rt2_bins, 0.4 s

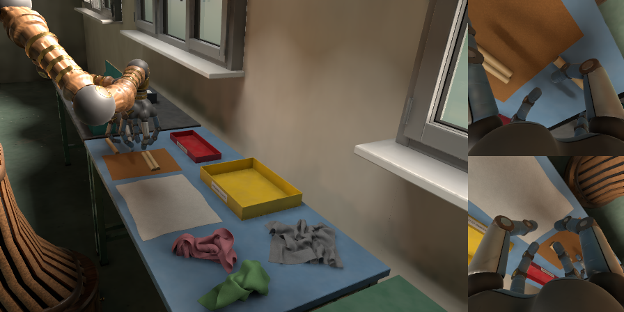R 469 -243 219, 0 0 -100, 0 100 0, 54, tips 0 -37 179, 36 0 179, 0 36 179, -36 0 179. L 512 174 58, 1 -1 -100, -100 2 -1, 34, tips 0 27 163, 146 0 157, 0 -27 163, -142 0 161. Base. Camera 49 -1652 808, 48 78 -40, 87 -50 6

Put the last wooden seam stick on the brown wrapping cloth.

0 128 128 128 128 128 128 185 128 128 128 128 128 128 128 128 128 128 128 128 106 173 122 129 128 134 210 128 128 128 128 128 128 128 128 128 128 128 128 128 128 128
